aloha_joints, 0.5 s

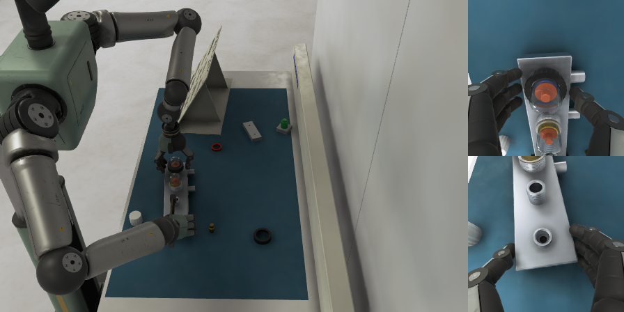R joints 39 60 -79 113 -37 3 122, 360 -104 932, -2 71 -70, 100 3 1, 76, tips 0 -50 145, 23 40 146, 0 45 146, -23 46 146. L joints 84 32 -116 127 -70 -22 1, 332 140 963, 0 1 -100, 100 -2 0, 66, tips 0 42 145, 23 -41 147, 0 -41 147, -23 -42 146. Torso joints 906. Base. Camera 583 -1103 2095, -3 75 -66, 100 2 -1
[1.459, 0.567, -2.018, 2.222, -1.220, -0.376, 0.017, 0.52, 0.000, 0.042, 0.145, 0.023, -0.041, 0.147, 0.000, -0.041, 0.147, -0.023, -0.042, 0.146, 0.685, 1.056, -1.386, 1.968, -0.643, 0.048, 2.130, 0.61, 0.000, -0.050, 0.145, 0.023, 0.040, 0.146, 0.000, 0.045, 0.146, -0.023, 0.046, 0.146, 0.906, 0.000, 0.000, 0.000]

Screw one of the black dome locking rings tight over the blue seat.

[1.447, 0.577, -2.003, 2.222, -1.233, -0.380, 1.102, 0.52, 0.000, 0.043, 0.145, 0.023, -0.041, 0.147, 0.000, -0.041, 0.147, -0.023, -0.042, 0.146, 0.684, 1.055, -1.386, 1.966, -0.643, 0.049, 2.132, 0.49, 0.000, -0.043, 0.145, 0.023, 0.039, 0.146, 0.000, 0.040, 0.146, -0.023, 0.041, 0.146, 0.906, 0.000, 0.000, 0.000]
